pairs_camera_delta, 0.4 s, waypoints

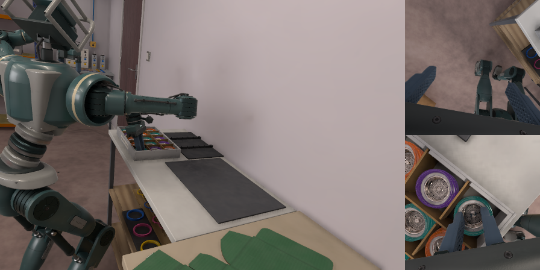R -286 63 1200, 16 96 25, -18 27 -95, 27. L -692 -323 1346, -15 94 30, 89 26 -37, 110. Base. Camera 499, 15 -94 -30

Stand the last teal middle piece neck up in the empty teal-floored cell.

R: position x=+0 y=-1 z=-1 rotation rx=-0.5 ry=-0.1 rz=+0.7 grip=-3 | L: position x=+1 y=+0 z=+1 rotation rx=-0.1 ry=+0.0 rz=+0.0 | base forward=-1 left=+0 turn_left=+0.0
